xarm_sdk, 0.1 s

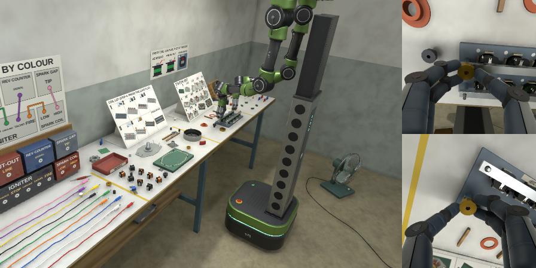R 429 -147 64, 0 1 -100, -56 83 1, 18, tips 0 -21 146, 12 16 146, -12 13 147. L 420 79 63, 1 1 -100, 1 -100 -1, 16, tips 0 15 145, 12 -21 147, -12 -15 146. Base. Camera -472 1907 914, 44 -78 -45, -84 -53 9
right.set_servo_cartesian([429.4, -146.9, 63.9, 179.3, 0.4, -145.9])
right.set_gripper_position(124)
right.move_thumb(0.0, -21.3, 145.9)
right.move_index(11.5, 15.5, 146.5)
right.move_middle(-11.5, 13.0, 146.6)
left.set_servo_cartesian([419.7, 79.2, 63.4, -179.3, -0.4, 0.7])
left.set_gripper_position(106)
left.move_thumb(0.0, 15.0, 144.5)
left.move_index(11.5, -20.6, 147.0)
left.move_middle(-11.5, -15.0, 146.0)
base.move(0.0, 0.0, 0.0)

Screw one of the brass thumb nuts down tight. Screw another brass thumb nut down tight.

right.set_servo_cartesian([428.8, -148.0, 64.3, 179.8, -0.2, -186.9])
right.set_gripper_position(17)
right.move_thumb(0.0, -10.7, 142.1)
right.move_index(11.5, 10.5, 144.5)
right.move_middle(-11.5, 7.2, 143.9)
left.set_servo_cartesian([422.0, 78.6, 64.7, -179.7, -0.6, -40.3])
left.set_gripper_position(6)
left.move_thumb(0.0, 7.9, 141.9)
left.move_index(11.5, -11.3, 144.8)
left.move_middle(-11.5, -9.4, 144.0)
base.move(-0.1, -0.1, 0.0)
